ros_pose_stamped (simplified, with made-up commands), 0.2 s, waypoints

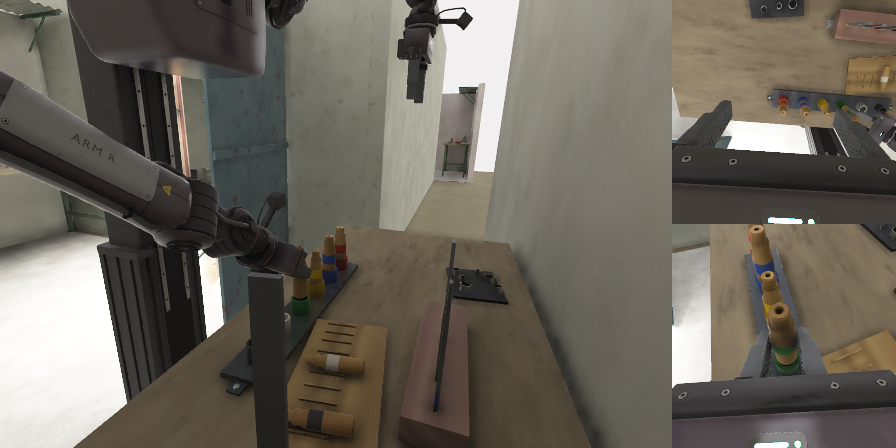R 231 33 106, 14 79 -59, 99 -17 1, 28. L 398 292 449, 0 0 -100, 0 -100 0, 110. Base. Camera 505 -512 379, -33 90 -28, 94 34 2
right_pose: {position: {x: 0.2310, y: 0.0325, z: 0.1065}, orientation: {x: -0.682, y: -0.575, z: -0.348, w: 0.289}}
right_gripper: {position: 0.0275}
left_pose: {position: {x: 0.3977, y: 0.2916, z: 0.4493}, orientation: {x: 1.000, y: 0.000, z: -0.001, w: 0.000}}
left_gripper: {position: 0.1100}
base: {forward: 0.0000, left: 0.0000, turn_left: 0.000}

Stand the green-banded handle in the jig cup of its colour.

right_pose: {position: {x: 0.2309, y: 0.0330, z: 0.0980}, orientation: {x: -0.682, y: -0.575, z: -0.348, w: 0.289}}
right_gripper: {position: 0.0000}
left_pose: {position: {x: 0.3976, y: 0.2924, z: 0.4492}, orientation: {x: 1.000, y: 0.000, z: 0.000, w: 0.000}}
